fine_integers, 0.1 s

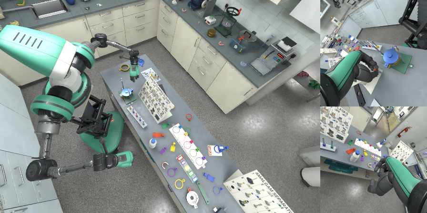R 466 -400 321, 0 0 -100, 92 39 0, 15, tips 17 26 106, 17 68 108, 6 44 74, -10 40 66, -22 39 60. L 369 264 175, 3 1 -100, -10 99 0, 3, tips 15 -37 124, 24 -53 125, 6 -56 125, -10 -42 56, -22 -42 51. Base. Camera 574 -509 1214, 4 46 -88, 99 10 10
46569,-39982,32082,17386,26151,19,1507,1668,2585,10601,1700,6833,10815,634,4351,7430,-990,4042,6599,-2158,3920,5978,36895,26370,17483,-1621,31110,77,279,1540,-3658,12361,2365,-5271,12483,579,-5602,12517,-972,-4247,5605,-2175,-4173,5102,0,0,0

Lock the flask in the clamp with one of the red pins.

46592,-39985,32085,17385,26147,23,1564,1671,2578,10602,1688,6822,10815,634,4356,7445,-996,4029,6521,-2135,3924,5986,32354,21139,16642,1728,31200,21,0,1634,-5067,11859,2194,-4645,12248,577,-4787,12120,-1062,-4233,5606,-2109,-4090,5164,-4,-5,-3
